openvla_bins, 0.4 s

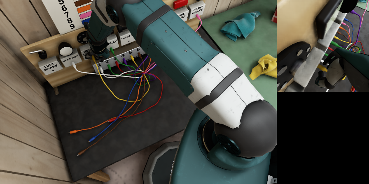R -218 -155 995, -68 33 66, 70 1 71, 14, tips 17 27 106, 17 67 108, 6 44 70. Base. Camera 990, -4 -44 -90

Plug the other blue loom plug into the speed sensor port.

151 138 87 130 126 125 33 128 128 128 128 128 128 128 128 129 128 128 128
